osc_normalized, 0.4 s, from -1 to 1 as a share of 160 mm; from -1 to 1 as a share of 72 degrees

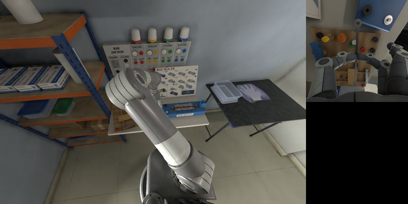R 554 163 954, -2 0 -100, -93 -36 2, 0, tips 0 -14 157, 30 94 176, 0 9 160, -30 94 176. Base. Camera 15 158 1683, 61 1 -79, 2 -100 0

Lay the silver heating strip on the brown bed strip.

[0.018, -0.600, -0.003, 0.007, -0.007, -0.062, 1.00, 0.000, 0.000, 0.000, 0.000, 0.000, 0.000, 0.000, 0.000, 0.000, 0.000, 0.000, 0.000, 0.000, 0.000, 0.000]
